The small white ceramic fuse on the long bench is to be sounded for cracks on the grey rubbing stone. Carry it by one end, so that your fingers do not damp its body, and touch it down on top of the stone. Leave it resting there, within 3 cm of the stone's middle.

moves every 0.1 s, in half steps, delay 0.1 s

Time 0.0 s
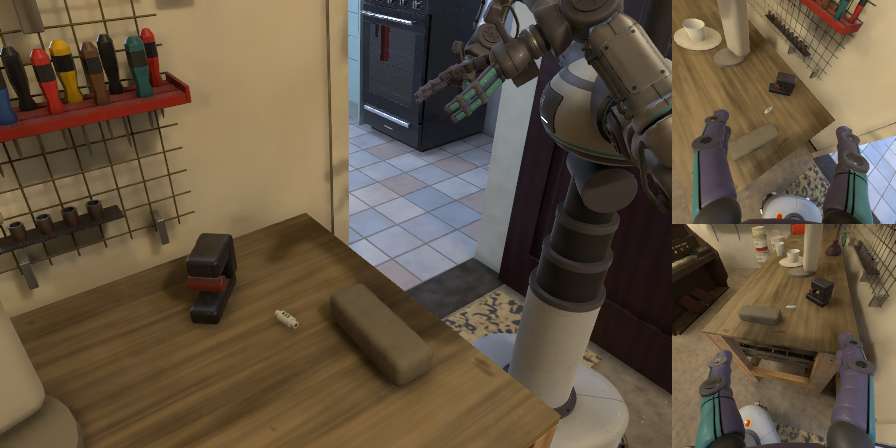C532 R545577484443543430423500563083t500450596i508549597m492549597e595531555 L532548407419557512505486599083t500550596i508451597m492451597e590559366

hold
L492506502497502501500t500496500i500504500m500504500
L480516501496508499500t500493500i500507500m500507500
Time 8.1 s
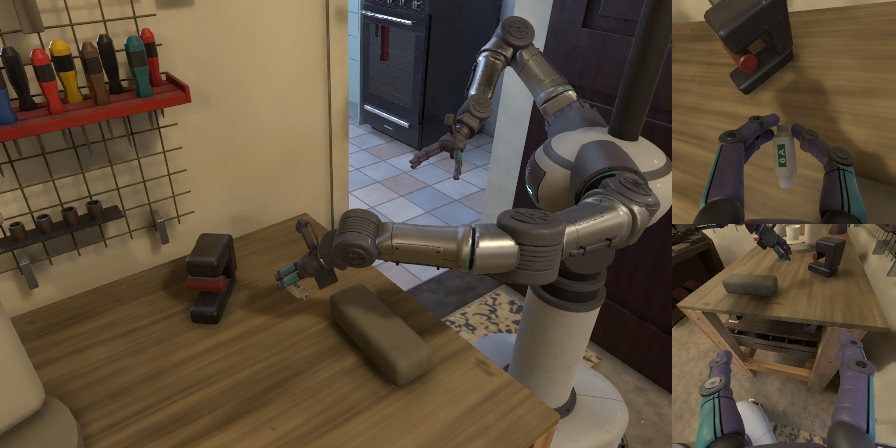C532 R545612484443543430423500563083t500450596i508549597m492549597e595566555 L476624410438570535569527567011t500511595i508491596m492487597e558594389

L563490480498476496500
L579492474498470496500
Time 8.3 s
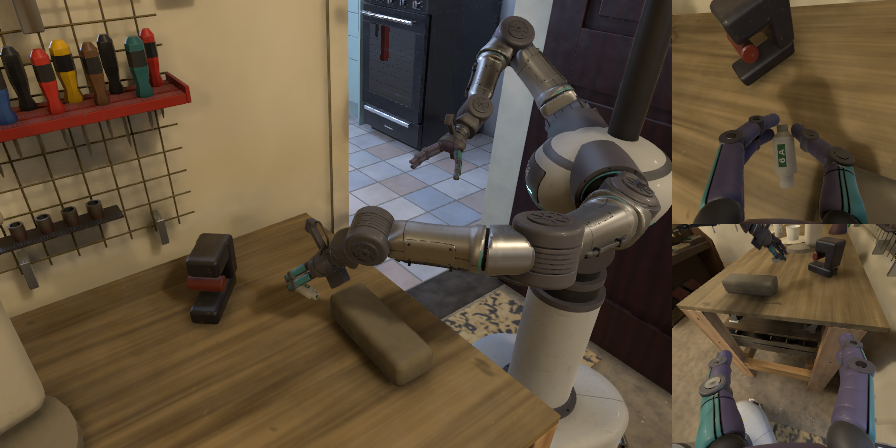C532 R545612484443543430423500563083t500450596i508549597m492549597e595566555 L482623408436571531564527572011t500511595i508491596m492487597e562592385

L584500473499466497500
L583506475499466497500
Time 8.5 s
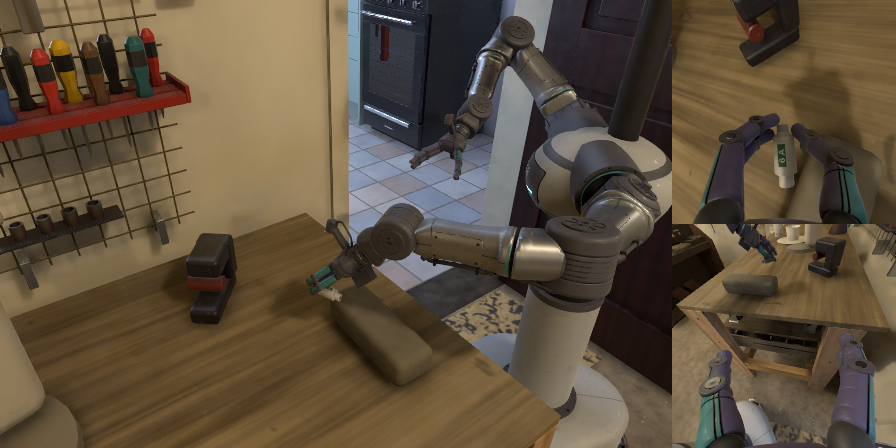C532 R545612484443543430422500563083t500450596i508549597m492549597e595566555 L491622404434572522556527579011t500511595i508491596m492487597e569590378

L574512478498470496500
L561518482498474496500
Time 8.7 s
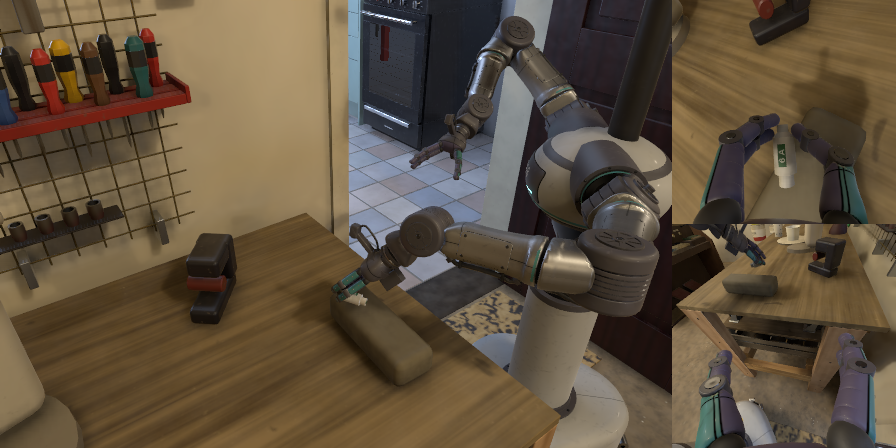C532 R545612484443543430423500563083t500450596i508549597m492549597e595566555 L500623402432572514546526585011t500511595i508491596m492487597e577591372

L541522487499482497500
L522522493500490500500
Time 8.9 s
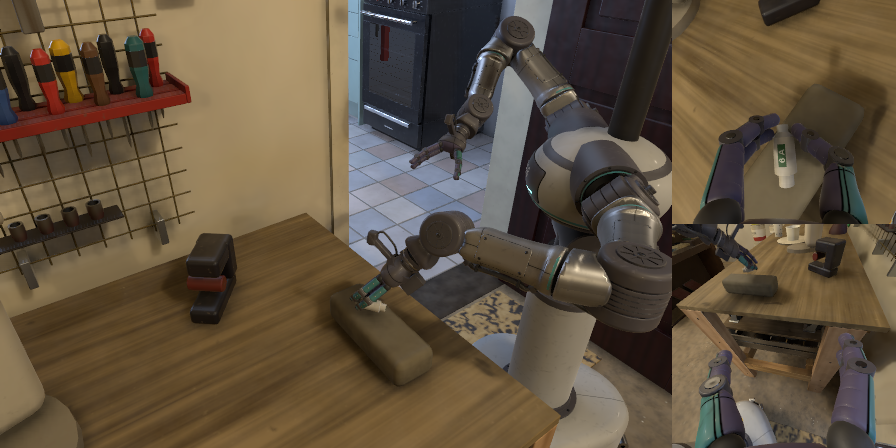C532 R545612484443543430423500563083t500450596i508549597m492549597e595566555 L505625400432573507538526589011t500511595i508491596m492487597e582595369

L508520498
L502516501
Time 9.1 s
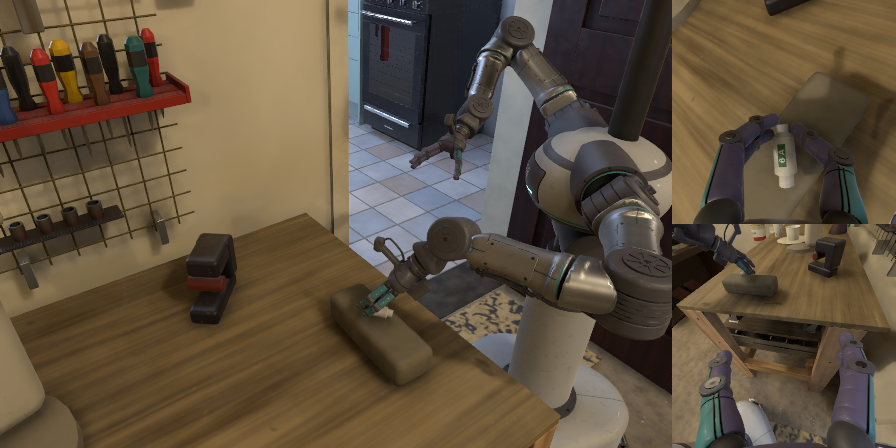C532 R545612484443543430423500563083t500450596i508549597m492549597e595566555 L507628399432573505535526590011t500511595i508491596m492487597e584596368

L499510502499500497500
hold
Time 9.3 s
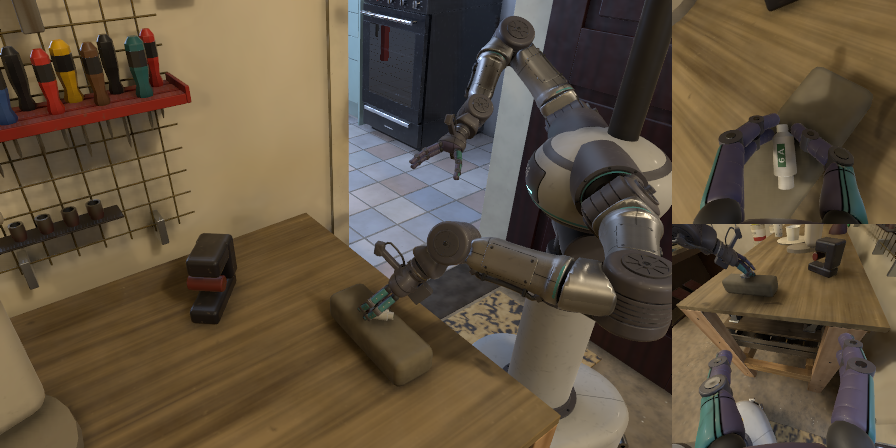C532 R545612484443543430423500563083t500450596i508549597m492549597e595566555 L507629399432573505535526590011t500511595i508491596m492487597e584597368

L500500500500500500500
Lt500493497i500505498m500510496
Lt500491497m500511496
